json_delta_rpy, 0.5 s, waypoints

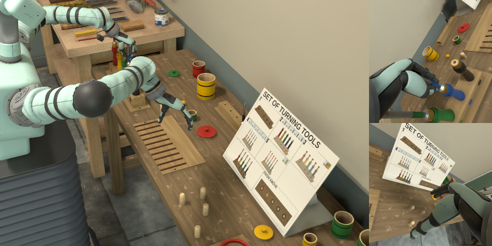R 461 -325 265, 0 0 -100, 78 -63 0, 81, tips 13 -10 103, 18 89 104, 3 90 105. L 506 277 196, 3 0 -100, -93 36 -2, 0, tips 10 -32 104, 21 -44 105, 4 -42 102. Base. Camera -10 -1464 1146, 33 74 -58, 91 -41 0

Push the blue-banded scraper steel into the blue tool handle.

{"right": {"position": {"x": 1.9, "y": 1.0, "z": 0.0}, "rotation": {"roll": 0.0, "pitch": 0.1, "yaw": 0.0}, "thumb": {"thumb_x": -0.1, "thumb_y": 0.0, "thumb_z": 0.0}}, "left": {"position": {"x": 0.5, "y": 0.6, "z": -13.6}, "rotation": {"roll": -0.2, "pitch": 0.7, "yaw": 0.0}, "grip": 0.33, "thumb": {"thumb_x": 2.1, "thumb_y": 11.0, "thumb_z": 1.0}, "index": {"index_x": -0.6, "index_y": -14.7, "index_z": 0.3}, "middle": {"middle_x": 1.0, "middle_y": -17.8, "middle_z": 3.1}}, "base": {"forward": -0.1, "left": 0.3, "turn_left": 0.0}}
